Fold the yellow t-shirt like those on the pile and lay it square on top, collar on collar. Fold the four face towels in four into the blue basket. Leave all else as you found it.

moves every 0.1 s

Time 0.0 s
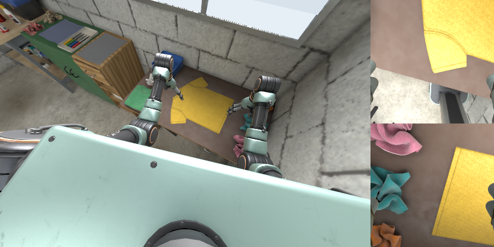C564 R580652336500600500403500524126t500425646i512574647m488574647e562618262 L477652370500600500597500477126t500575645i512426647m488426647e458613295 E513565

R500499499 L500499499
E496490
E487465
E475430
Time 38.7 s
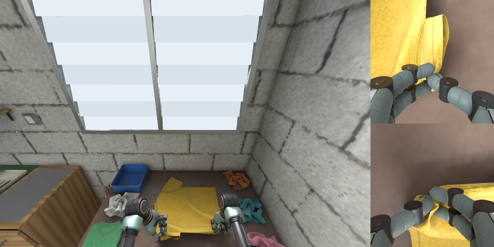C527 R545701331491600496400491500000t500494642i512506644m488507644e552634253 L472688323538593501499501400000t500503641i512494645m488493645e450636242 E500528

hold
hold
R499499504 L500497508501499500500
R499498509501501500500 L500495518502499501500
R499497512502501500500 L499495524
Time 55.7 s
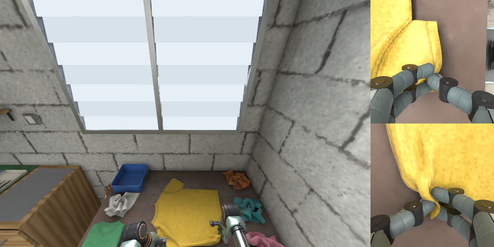C527 R551713329497600499501501600000t500495641i512507644m488505643e554635252 L472706309538592500499500400000t500503641i512495645m488493645e449637230 E500528

R500493506492500501500 L504491512499500498500
R500492507490500501500 L503492516498500499500
R500492509489499501500 L502493519497501499500
R500493509490499501500 L502494520497501499500
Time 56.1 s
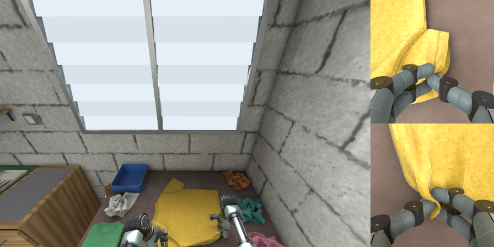C527 R551710332496599485500515599000t500495641i512507644m488505643e555631264 L474703315540592497499497400000t500503641i512495645m488493645e449637238 E500528

R500496506493500501500 L501496513498500499500
hold
L500498498500500500500
hold
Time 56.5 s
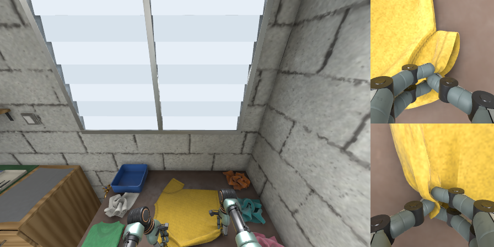C527 R551709332495598479500521598000t500495641i512507644m488505643e556628268 L474702318541591495499495400000t500503641i512495645m488493645e448637241 E500528

hold
R500499500
R500499501 L500501501
R500499501 L500501501
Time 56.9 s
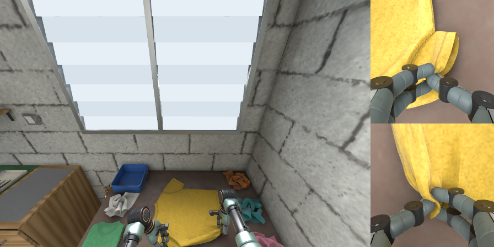C527 R551709333495598479500521598000t500495641i512507644m488505643e556628269 L474702318541591495499495400000t500503641i512495645m488493645e448637242 E500528

R500499500
hold
hold
hold
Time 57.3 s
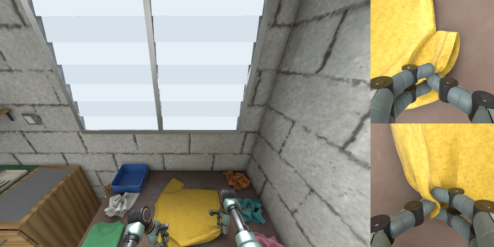C527 R551709333495598479500521598000t500495641i512507644m488505643e556628269 L474702318541591495499495400000t500503641i512495645m488493645e448637242 E500528

hold
hold
R500499497 B502500500
R500499495 B504500500
R500499493 B506500500
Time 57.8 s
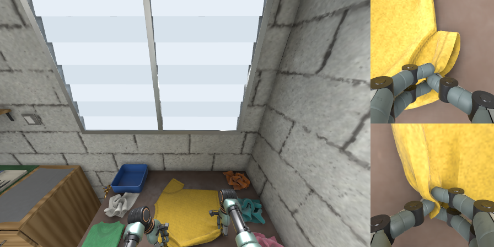C527 R551709333495598480500520598000t500495641i512507644m488505643e556629269 L474702318541591495499495400000t500503641i512495645m488493645e448637243 E500528

R499500492 B507500500
R499500490 B509500500
R500499488 B511500500
R500499486 B513500499
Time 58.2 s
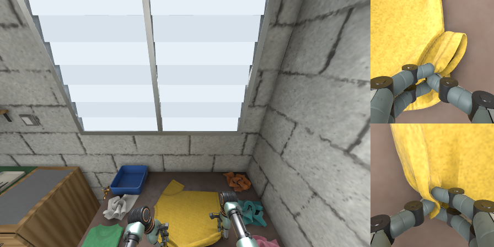C527 R551709329495598479500521598000t500495641i512507644m488505643e555631264 L474702318541591495499495400000t500503641i512495645m488493645e448637243 E500528

R500499486 B514500499
R499499485 B515500499
R499500484 B515500500
R499500482 B517500500
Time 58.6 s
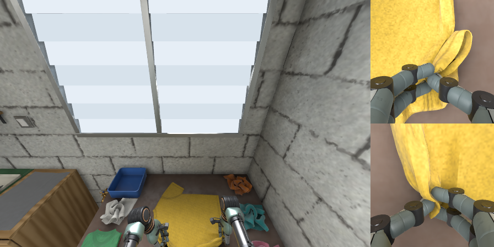C527 R551709323495598479500521598000t500495641i512507644m488505643e555633257 L474702318541591495499495400000t500503641i512495645m488493645e448636242 E500528

R500499482 B517500500
R500499482 B517500499
R499499483 B517500499
R499499482 B517500500
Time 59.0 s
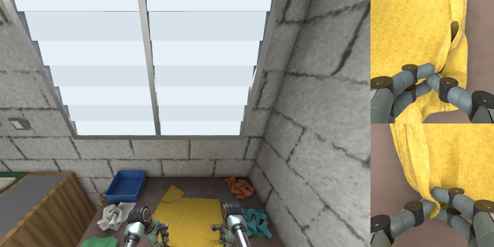C527 R550709315495598480500520598000t500495641i512507644m488505643e554636249 L474702318541591495499495400000t500503641i512495645m488493645e448637243 E500528

R499499484 B516500500
R500500484 B515500500
R500499485 B514500499
R500499486 B513500500
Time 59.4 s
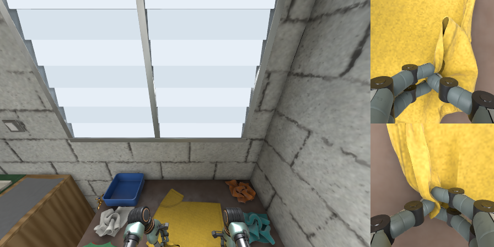C527 R550709310495598479500521598000t500495641i512507644m488505643e554637243 L474702318541591495499495400000t500503641i512495645m488493645e448637242 E500528

R499499487 B512500500
R499500488500499500500 B511499500
R500499491 B509499499
R500499493 B506500500
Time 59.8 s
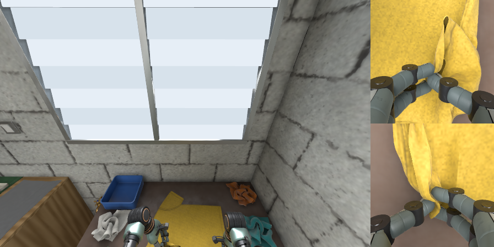C527 R550709305495598480499520598000t500495641i512507644m488505643e554637239 L474702318541591495499495400000t500503641i512495645m488493645e449637242 E500528

R500499494 B505501500
hold
hold
R500499499
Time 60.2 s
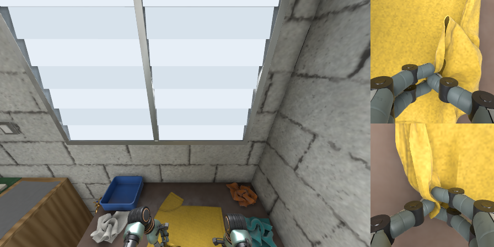C527 R550709304495598479499521598000t500495641i512507644m488505643e554637238 L474702318541591495499495400000t500503641i512495645m488493645e449637242 E500528

hold
hold
hold
hold
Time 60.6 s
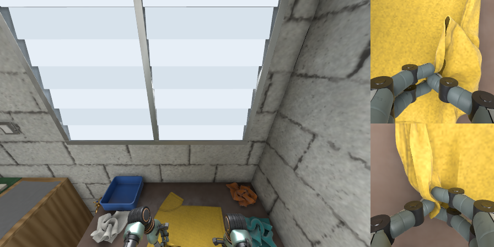C527 R550709304495598479499521598000t500495641i512507644m488505643e553637238 L474702318541591495499495400000t500503641i512495645m488493645e448637243 E500528

R500499503497500500500 L500501506498500500500
R500498507494500500500 L500502512497501501500
R501497511493500500500 L499503516496501501500
R501497511493500500500 L500504516496501501500
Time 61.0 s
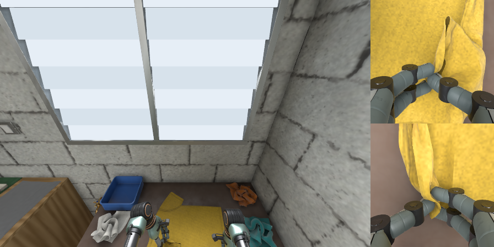C527 R550709307495596472499528596000t500495641i512507644m488505643e554636247 L474703323540591490498490400000t500503641i512495645m488493645e448635252 E500528

R501498510493500500500 L500504516496501501500
R500498508492500500500 L500503515496501501500
R500499509491500500500 L499505515495501501500
R500500511490500500500 L500507515494501502500
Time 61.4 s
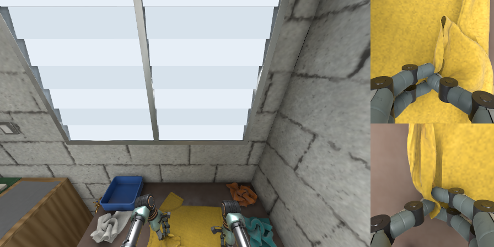C527 R550708310495592462499538592000t500495641i512507644m488505643e555634256 L474705329538591484497485401000t500503641i512494645m488493645e447632261 E500528

R501501513490500500500 L500508516494501502500
R501502513490500500500 L501508516494501502500
R501501507 L500505509496501501500
R500499501498500500500 L500500502
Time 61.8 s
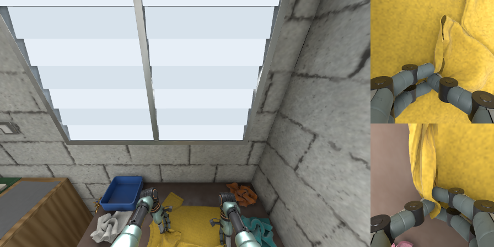C527 R551709315495587450499550587000t500495641i512507644m488505643e556627270 L474709334536590476495476403000t500503641i512494645m488493645e447625274 E500528

hold
hold
hold
hold
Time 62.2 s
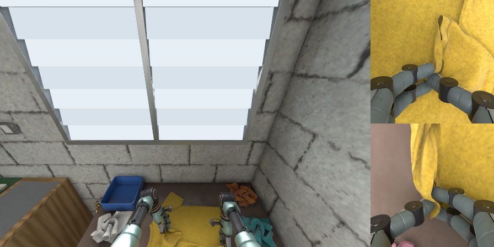C527 R551709315495587450499550587000t500495641i512507644m488505643e556628271 L474708335536590476495476403000t500503641i512494645m488493645e447625276 E500528

hold
hold
R500499499
hold
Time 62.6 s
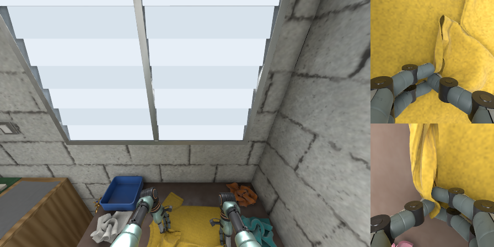C527 R551709315495586450499550587000t500495641i512507644m488505643e556627270 L474709335536590476495476403000t500503641i512494645m488493645e447625275 E500528

L500499499
R500499500 L500500504
R500499501t500520488i500483491m500484492 L500501507t500480488i500519490m500520490
Rt500510495i500492496m500493497 L499500505t500491495i500509495m500510495
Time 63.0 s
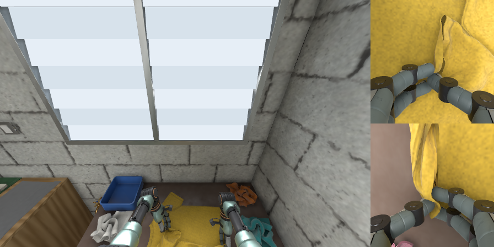C527 R551709315495587450499550587000t500495641i512507644m488505644e556627271 L474709337536590476495476403000t500503641i512494645m488493645e447623278 E500528

R500499500t500493502i500506501m500508502 Lt500508502i500494500m500495500
Rt500484504i500514503m500516503 Lt500519504i500485501m500487501
Rt500481505i500515503m500518503 Lt500521505i500484502m500485502
Rt500485503i500512502 Lt500516503
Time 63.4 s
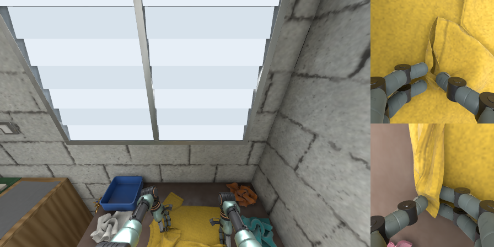C527 R551709315495587450499550587017t500483645i512517646m488516646e556627271 L474709337536590476495476403016t500517645i512484646m488484646e447622278 E500528

Rt500494501i500505501m500505501 Lt500506501i500495501m500495501
Rt500499500i500501500m500501500 Lt500501500
Rt500501500m500499500 Lt500499500
hold
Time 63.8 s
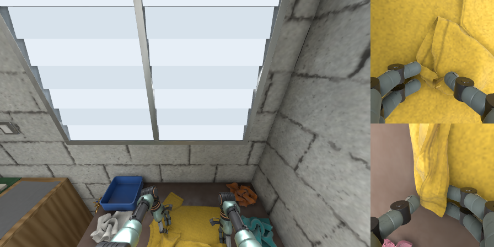C527 R551709315495586450499550587028t500477646i512522647m488522647e556627271 L474709337536590476495476403027t500523646i512479647m488479647e447622278 E500528

R500498500 L500498500
hold
L500498500
hold
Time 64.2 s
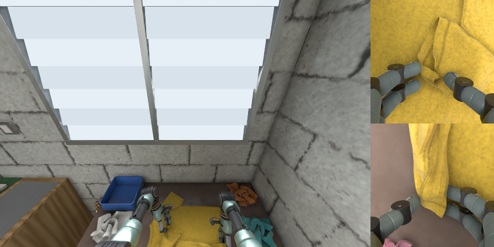C527 R551709316495586450499550587027t500477646i512521647m488521647e556627271 L474709337536590476495476403027t500523646i512479647m488479647e447622279 E500528

R500499500 L500498499
L500498499
R500499501t500496500i500504500m500504500 L500498501t500504500i500496500m500496500
R500499506 L500498505
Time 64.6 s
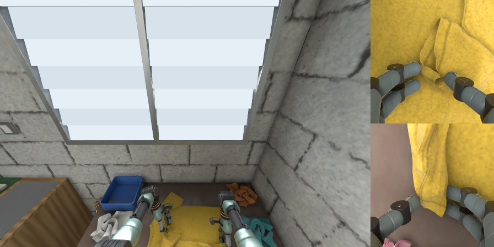C527 R551709316495586450499550587030t500476646i512523647m488522647e556626272 L474709338536590476495476403030t500524646i512477647m488477647e447622280 E500528

R500498511 L500498508
R500498514 L500497511
R500498513 L500497511
R500497513 L499497510
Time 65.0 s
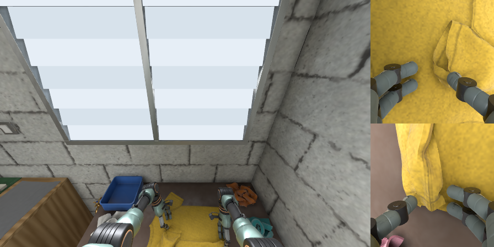C527 R551709322495586450499550586035t500473646i512525647m488525647e556621280 L474708343536590476495476403034t500526646i512475647m488475647e447615287 E500528

R500496511501500500500 L499496508
R500493507503500500500 L500493506502500501500e500495504
R500491503505500500500 L500490502504499501500e501524479
R499489499506500500500 L500490497504499500500e501530471
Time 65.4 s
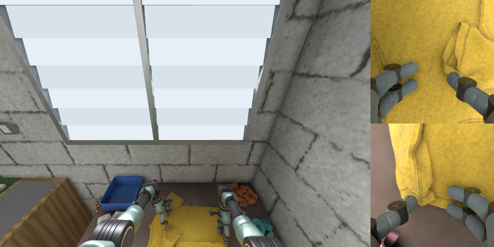C527 R551707325495589454499546589035t500473646i512525647m488525647e556621280 L474706345535591479496479402034t500526646i512475647m488475647e447613288 E500528

R499488500506500500500 L500487498505499500500
R500486502508500500500 L500486502506499500500
R500483506510500500500 L500483505507499500500
R500481506512500500500 L500481507508498500500
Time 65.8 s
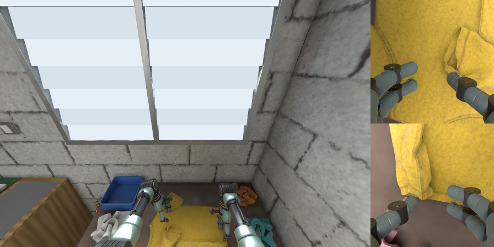C527 R551701328495594466499534594035t500473646i512525647m488525647e555627271 L474700348536593488498488401034t500526646i512475647m488475647e447622279 E500528

R500481505511500500500 L500481505508498500500
R500486503508500500500 L500487502506499500500
hold
R500499499
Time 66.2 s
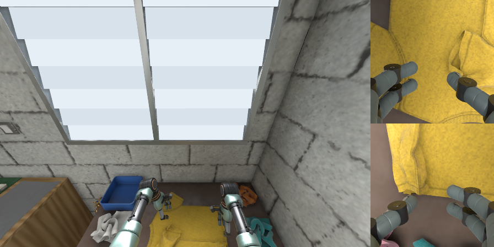C527 R551696330495597475499525597035t500473646i512525647m488525647e555630266 L474696350536593495499495400034t500526646i512475647m488475647e448625275 E500528

hold
R500498501t500501500i500499500m500499500 L500498501500500501500t500499500i500501500m500501500
R499486506503500500500t500505499i500496499m500496499 L498486507501500503500t500496499i500503499m500504499
R498473513507500500500t500502500i500498500m500498500 L497472514503500506500t500498500i500502500m500502500
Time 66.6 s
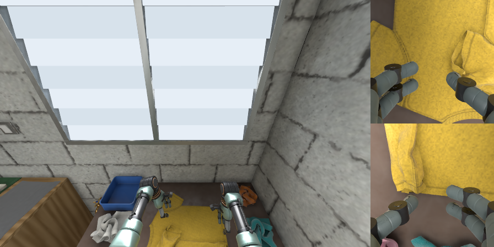C527 R551693332495597477499523597031t500476646i512524647m488523647e555630265 L474693352533594496499496400031t500525645i512476646m488476647e449625275 E500528

R497466517509500500500 L497465519504500508500t500495499i500504499m500504499
R496464519509500500500 L497464520503499509500t500500501i500501500m500500501
R496465519509500500500 L497465520503499508500t500501500m500499500
R496464520509501499500 L496464521503500508500m500499500
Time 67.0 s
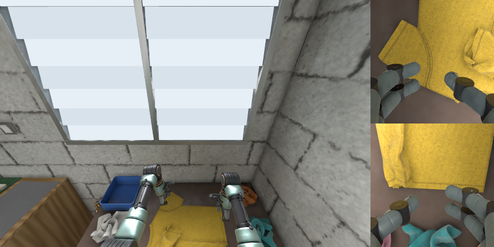C527 R549679340495599490499510600031t500476646i512523647m488523647e553629266 L472678361522598501500501400029t500524646i512478646m488477647e452621280 E500528

R496464520509501499500 L496465520503500508500t500501500
R496464519509500499500 L496464520503500508500i500499500
R497465518509500500500 L496465519504500508500
R497467517508500500500 L497466518504499508500
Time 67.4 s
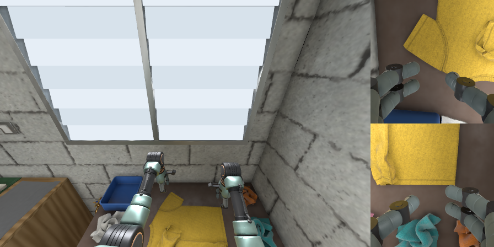C527 R548664349496600503500497600031t500476646i512523647m488523647e551627269 L470664369510599506500506400030t500524646i512477646m488477646e455615286 E500528

R498477512506500500500 L498477512502499506500
R499491504 L499490504
hold
hold
hold
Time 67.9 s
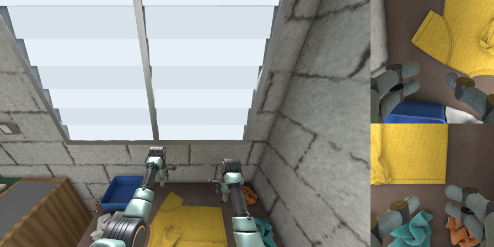C527 R547660351496600507500493600031t500476646i512523647m488523647e550626271 L470660372506600507501507400030t500524646i512477646m488477646e456611289 E500528

hold
R500499498 L500499498
R500499497 L500499497
hold
hold
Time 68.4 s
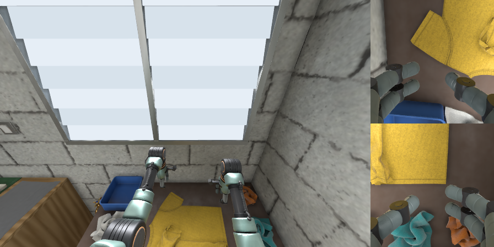C527 R547660351496600507500493600031t500476646i512523647m488523647e550627271 L470660371506600507501507400030t500524646i512477646m488477646e457612288 E500528

hold
B503498500
B510491500
B519484501
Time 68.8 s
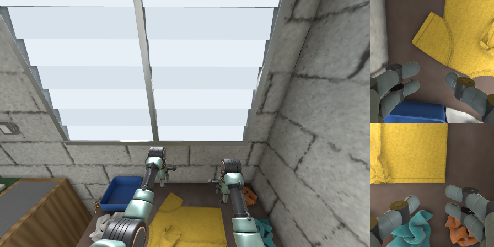C527 R548660352497600507500493600031t500476646i512523647m488523647e551627272 L470660372507600507501507400030t500524646i512477646m488477646e457612289 E500528

B522482501
B516487500
hold
hold
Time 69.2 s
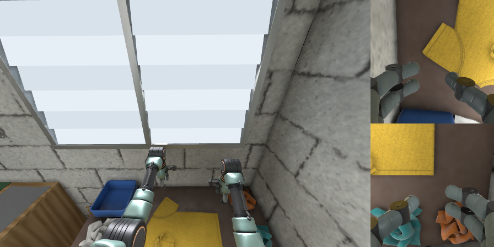C528 R546661349496600506500494600031t500476646i512523647m488523647e548626267 L469660370506600506501506400030t500524646i512477646m488477646e454612285 E500528

hold
hold
hold
hold
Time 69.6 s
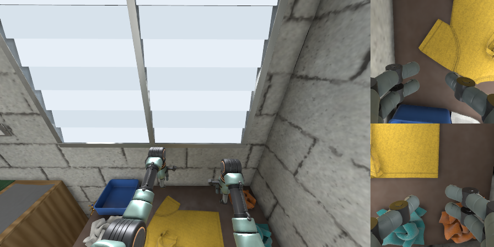C527 R548660352496600507500493600031t500476646i512523647m488523647e551627272 L470660372507600507501507400030t500524646i512477646m488477646e458612290 E500528

hold
hold
hold
hold
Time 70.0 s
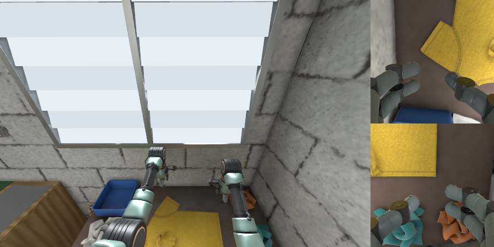C527 R547660351496600507500493600031t500476646i512523647m488523647e550626270 L470660371506600506501506400030t500524646i512477646m488477646e456612288 E500528

hold
R500503500e501502503 L500503499e499501503
R501509501e501508503 L500509501e499507503
R501516500e501515502 L500516501e499514503
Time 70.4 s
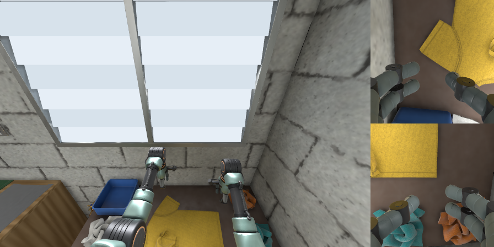C527 R547661351496600507500493600031t500476646i512523647m488523647e550626271 L470660372506600507501507400030t500524646i512477646m488477646e456611289 E500528

R500520499e500520501 L500520499e499519502
R500525498e501522501 L500525498e499521501
R499525498e501521501 L500525498e499520501
R500523498e500521501 L500523498e499520502
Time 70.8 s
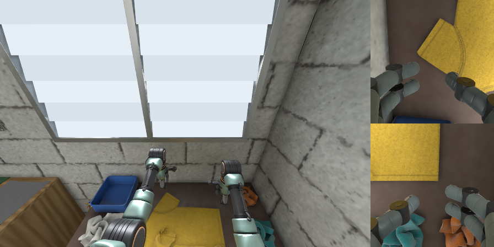C527 R547662351496600506500494600031t500476646i512523647m488523647e550626271 L470662372507600507501507400030t500524646i512477646m488477646e456611289 E500528

R500520499e500521502 L499520498e499520502
R500520500e500520502 L499520499e499520502
R500521499e500521502 L500521499e499520502
R500521499e500521502 L500521499e500520502
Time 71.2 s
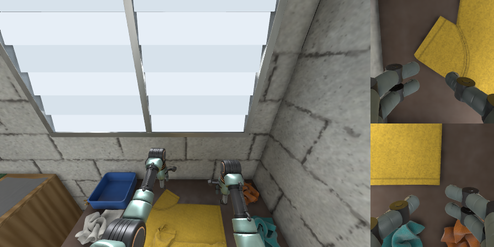C527 R547662351496600507500493600031t500476646i512523647m488523647e550626271 L470662371507600507501507400030t500524646i512477646m488477646e456611289 E500528

R500521499e500521502 L500520498e500520502
R500520499e500521502 L500520498e499520502
R500519499e500520502 L500519499e500519502
R500519499e500520502 L500520499e499519502
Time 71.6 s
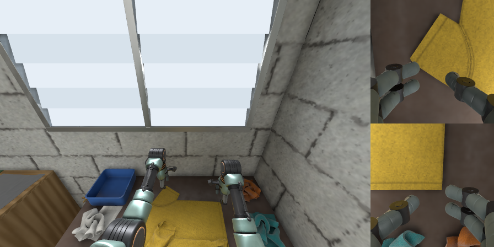C527 R548662351496600507500493600031t500476646i512523647m488523647e550626271 L470662372506600507501507400030t500524646i512477646m488477646e456611289 E500528

R499520499e500521502 L500520499e499520502
R499520499e500521502 L500520499e499520502
R500520499e500521502 L500520499e499520502
R500517499e500520502 L500516499e500519502
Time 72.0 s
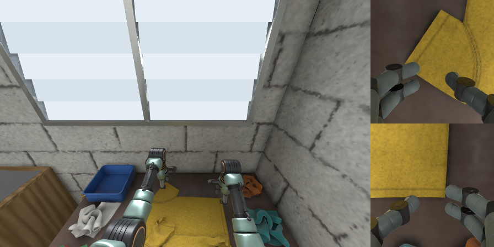C527 R547662351496600507500493600031t500476646i512523647m488523647e550625271 L470662372507600507501507400030t500524646i512477646m488477646e456611289 E500528

R500511499e500517503 L500511498e500516502
R500504499 L500504499
hold
hold
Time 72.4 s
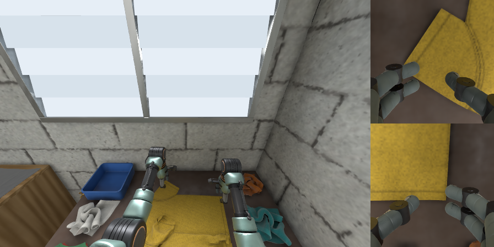C527 R547660351496600507500493600031t500476646i512523647m488523647e550626271 L470660372507600507501507400030t500524646i512477646m488477646e457612289 E500528

L499499498
hold
L499500499
R501504498499500499500 L499505503499500501500
R502509497498500499500 L498510507498500503500
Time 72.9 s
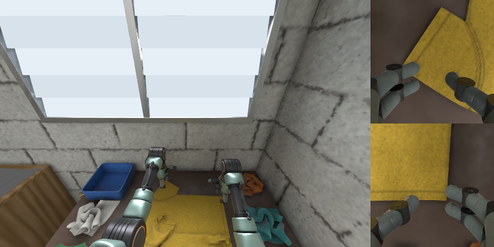C527 R548661351497600506500494600031t500476646i512523647m488523647e550626271 L469661372506600506501506400030t500524646i512477646m488477646e456611290 E500528

R502513498497500499500 L497513510497500503500
R503513498497500499500 L497513510498501503500
R502513499 L498513506499501502500
R500512498 L499512500
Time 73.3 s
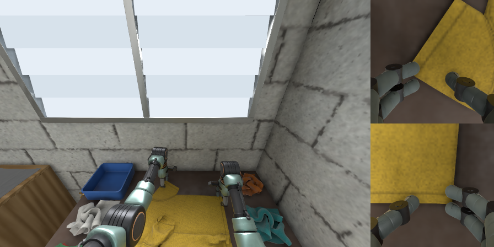C527 R549667350498600502500498600031t500476646i512523647m488523647e551626271 L468667376502600503500503400030t500524646i512477646m488477646e455604295 E500528

R500508498 L500508498
L500502498
R500500499
hold
